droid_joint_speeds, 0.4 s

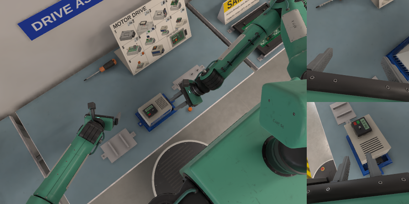R joints 72 47 -120 131 19 -30 -137, 368 -57 138, 20 66 -73, 96 -29 0, 37. L joints 59 61 -96 114 -137 29 27, 531 214 116, 44 -46 -77, -71 -70 1, 110. Torso joints 819. Base. Camera 174 228 1064, 27 -22 -94, -62 -79 1

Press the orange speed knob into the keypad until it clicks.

[-0.54, 0.32, 0.06, 0.03, -0.53, -0.32, 0.31, 0.67, 0.00, 0.00, 0.00, 0.00, 0.00, 0.00, 0.00, 0.00, 0.000, 0.000, 0.000, 0.000]
